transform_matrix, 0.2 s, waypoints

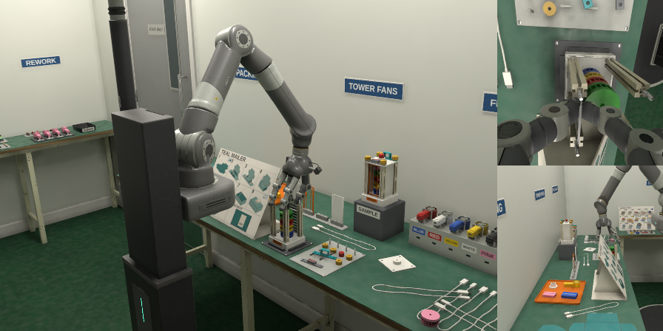R 499 6 179, -11 4 -99, -99 -1 11, 0, tips 0 -12 176, 30 95 176, 0 9 178, -30 94 176. Base. Camera -709 -1259 881, 59 75 -31, 78 -63 -4
matrix: 0.003 -0.994 -0.108 0.499 -0.999 -0.008 0.040 0.006 -0.041 0.107 -0.993 0.179; gripper: 0.000; thumb: 0.000 -0.012 0.176; index: 0.030 0.095 0.176; middle: 0.000 0.009 0.178; ring: -0.030 0.094 0.176
base: 0.000 0.000 0.000

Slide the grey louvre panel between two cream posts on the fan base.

matrix: 0.003 -0.995 -0.104 0.499 -0.999 -0.008 0.041 0.006 -0.041 0.103 -0.994 0.169; thumb: 0.000 -0.005 0.173; middle: 0.000 -0.002 0.173
